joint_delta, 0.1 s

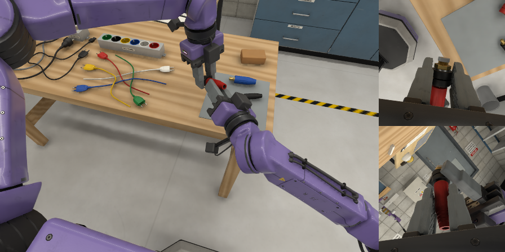R joints 46 29 116 125 -24 62 -106, 513 66 200, 82 57 -9, -45 72 53, 20. L joints 125 26 59 84 102 91 70, 548 99 188, -1 -14 -99, 79 -61 8, 27. Torso joints 673. Camera 120 20 576, 56 16 -81, 28 -96 0

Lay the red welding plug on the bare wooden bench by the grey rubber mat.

R504516496504506471490480 L501500499501499500502473
